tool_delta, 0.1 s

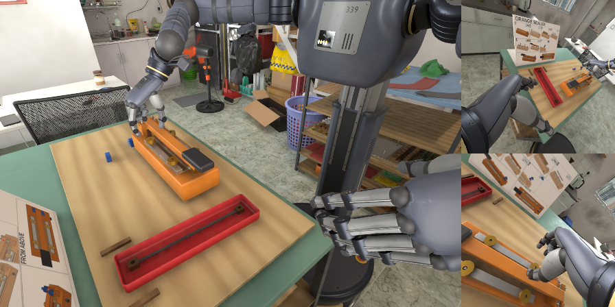R -230 297 598, -1 100 1, -78 0 -63, 35, tips 15 10 124, 15 76 125, 6 43 74, -10 40 66, -21 39 60. L 148 186 213, -19 57 80, 92 -18 34, 96, tips 15 12 123, 21 -106 124, 4 -106 125, -13 -107 122, -28 -104 102. Base. Camera 441, -2 54 84, 100 3 0

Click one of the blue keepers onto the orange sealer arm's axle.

R454530500500501500486t500510500i500492500m500500500r500500500l500500500 L500500500 B500500500
